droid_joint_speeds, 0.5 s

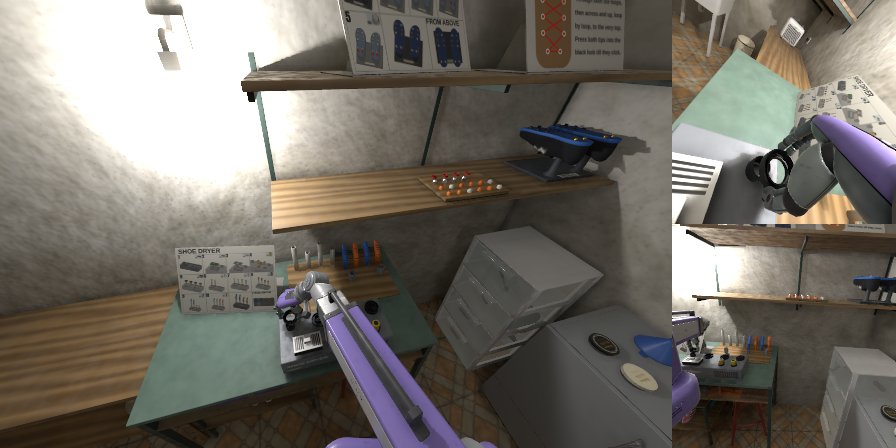R joints -29 80 46 34 -61 -66, 505 364 137, 1 0 -100, 12 99 0, 53, tips 15 12 122, 24 79 123, 7 80 123, -8 31 77, -18 32 69. Torso joints 708. Base. Camera 43 175 922, 80 2 -60, 3 -100 0

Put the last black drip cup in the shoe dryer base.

[-0.01, -0.02, -0.015, 0.02, -0.02, -0.06, 0.46, 0.000, 0.000, 0.000, 0.000, 0.000, 0.000, 0.000, 0.000, 0.000, 0.000, 0.000, 0.000, 0.000, 0.000, 0.000, 0.000, 0.000, 0.000, 0.000]
